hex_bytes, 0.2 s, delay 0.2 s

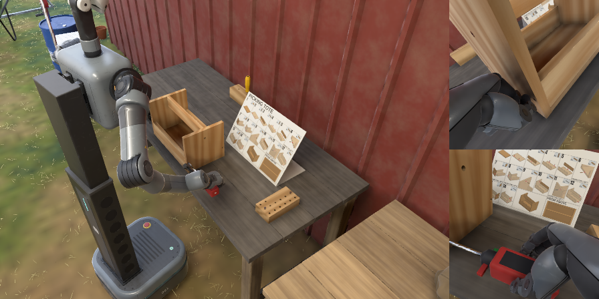R -89 1192 1136, -23 91 35, 82 -1 57, 35, tips 16 20 124, 26 71 125, 6 72 124, -15 72 121. L -428 1221 1634, 3 97 -24, -98 -1 -18, 0, tips 37 -65 101, 25 -45 64, 6 -41 65, -13 -38 59. Base. Camera 2048, -1 66 76, 100 1 0

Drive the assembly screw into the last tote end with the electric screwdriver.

8077FF7FE800800800CAA800800800800800800800800800800800800800800800800800800FE67F880B80C800800800800800800800800800800800800
